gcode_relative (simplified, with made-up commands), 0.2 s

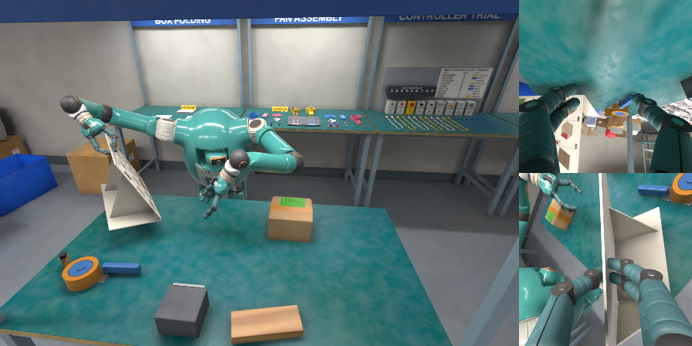R 386 -364 335, 20 62 -76, 46 -74 -48, 0, tips 0 -5 144, 12 9 145, -12 10 145. L 563 35 171, 5 -58 -82, 97 22 -9, 77, tips 0 48 146, 12 -47 147, -12 -46 147. Base. Camera 1424 246 765, -89 0 -46, 0 100 -1

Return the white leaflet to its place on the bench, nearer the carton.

T1 G91 G1 X-2.5 Y16.8 Z-4.8 A0.2 B0.3 C7.5 S0.0
T2 G91 G1 X0.0 Y0.0 Z0.0 A0.0 B0.0 C0.0 S76.4
